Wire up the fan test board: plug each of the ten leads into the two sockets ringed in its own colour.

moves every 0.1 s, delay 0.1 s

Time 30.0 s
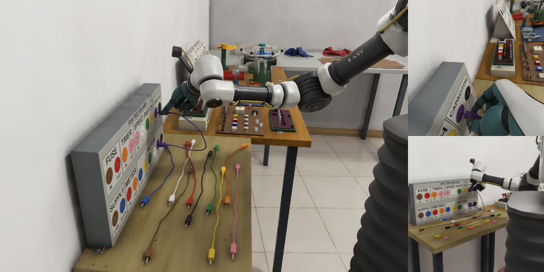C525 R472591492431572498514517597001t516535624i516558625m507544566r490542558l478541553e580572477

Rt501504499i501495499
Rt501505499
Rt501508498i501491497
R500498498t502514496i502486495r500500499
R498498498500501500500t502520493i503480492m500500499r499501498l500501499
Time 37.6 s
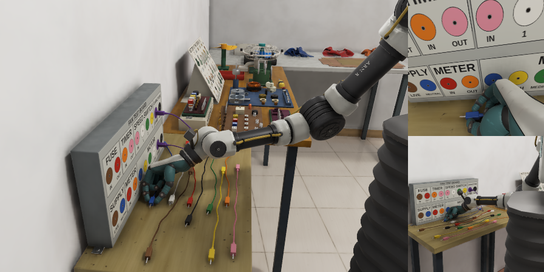C525 R467633433475571434407500536005t516532623i516562624m507543571r490540563l479539557e581583457

R500498500t499495501r500500502
Rt499496501r500500501l500500501
hold
hold
R502499501500494500500
R503499502500489500500
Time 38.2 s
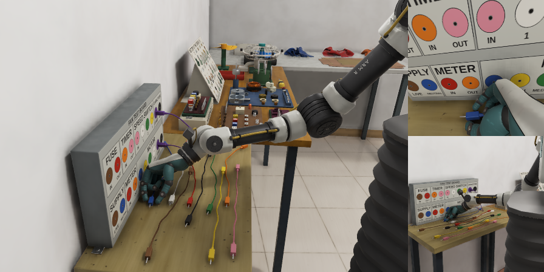C525 R466633433476571434406500534011t516528624i515565625m507543574r490540566l479539559e580582458

R503499504500485500500
R503499503500484500500
R503499504501483500500t497498500
R504499503501484500500
R503499502500490500500i499500501
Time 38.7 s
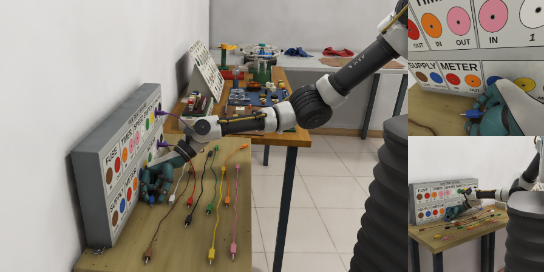C525 R468633435493571430401500510012t516527625i515566625m507543574r490540566l479539559e572575461

R503499500500495500500t496499500
hold
hold
hold
Ri500500499
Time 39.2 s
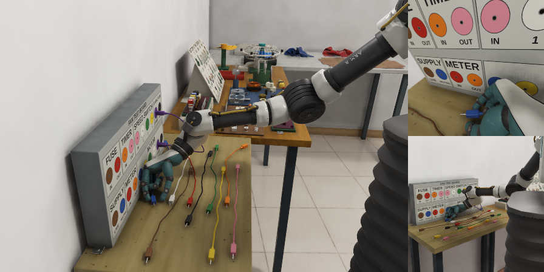C525 R468632435497571429400500504012t515527624i515566626m507543574r490540566l479539559e570573461

hold
Rt497500500
hold
hold
R503500500501497500500
